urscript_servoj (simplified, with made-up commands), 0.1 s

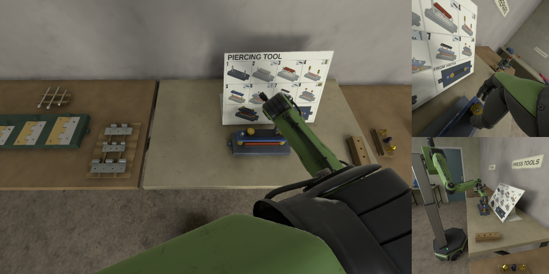R joints -1 38 102 -104 94, 384 -469 123, 0 -2 -100, -8 -100 2, 42, tips 16 17 124, 24 74 125, 6 75 126, -10 40 66. Torso joints 873. Base. Camera 113 -25 762, 48 -19 -86, -37 -93 0
servoj([-0.0196, 0.6636, 1.7812, -1.8161, 1.6451])
rq_move(142)
set_thumb([0.016, 0.017, 0.124])
set_index([0.024, 0.074, 0.125])
set_middle([0.006, 0.075, 0.126])
set_ring([-0.010, 0.040, 0.066])
set_torso([0.873])
set_base([0.000, 0.000, 0.0000])

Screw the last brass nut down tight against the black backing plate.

servoj([-0.0345, 0.6658, 1.7940, -1.7959, 1.6268])
rq_move(154)
set_thumb([0.017, 0.021, 0.124])
set_base([0.000, 0.000, -0.0005])
